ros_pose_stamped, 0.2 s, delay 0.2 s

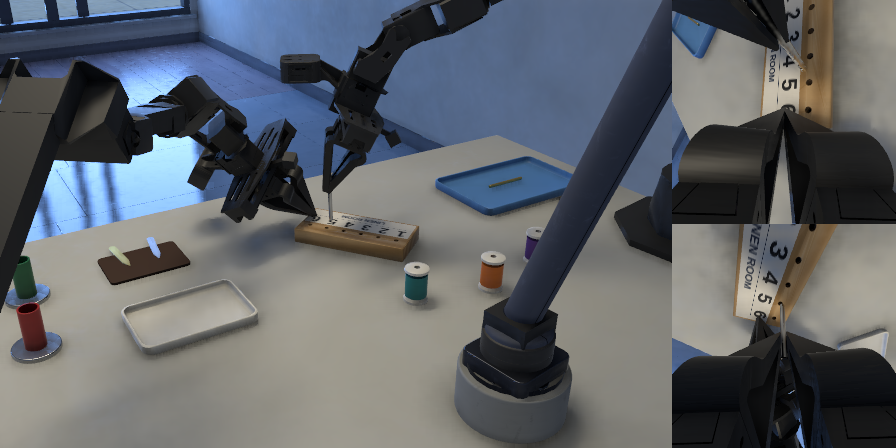R 361 -73 85, 23 35 -91, -80 60 3, 4. L 403 -71 31, -24 -61 -75, -42 77 -49, 0. Camera -310 451 445, 70 -56 -44, -63 -78 -1
right_pose: {position: {x: 0.3615, y: -0.0734, z: 0.0849}, orientation: {x: -0.434, y: 0.875, z: 0.107, w: 0.184}}
right_gripper: {position: 0.0037}
left_pose: {position: {x: 0.4027, y: -0.0709, z: 0.0306}, orientation: {x: 0.166, y: -0.922, z: 0.298, w: 0.183}}
left_gripper: {position: 0.0000}

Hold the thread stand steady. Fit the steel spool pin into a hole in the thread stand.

right_pose: {position: {x: 0.3633, y: -0.0714, z: 0.0806}, orientation: {x: -0.433, y: 0.875, z: 0.110, w: 0.185}}
right_gripper: {position: 0.0000}
left_pose: {position: {x: 0.4027, y: -0.0708, z: 0.0308}, orientation: {x: 0.167, y: -0.922, z: 0.298, w: 0.183}}
